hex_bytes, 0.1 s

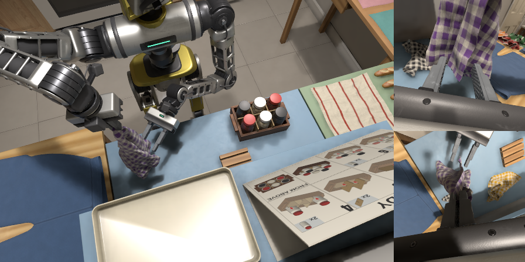R -235 598 271, 14 99 4, 98 -14 11, 3. L -199 827 302, -47 19 -86, -88 0 48, 42. Base. Camera 1849, -4 92 39, 100 4 0

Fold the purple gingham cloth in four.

800800800800800800F5A80080180080F7F8807A19800800800
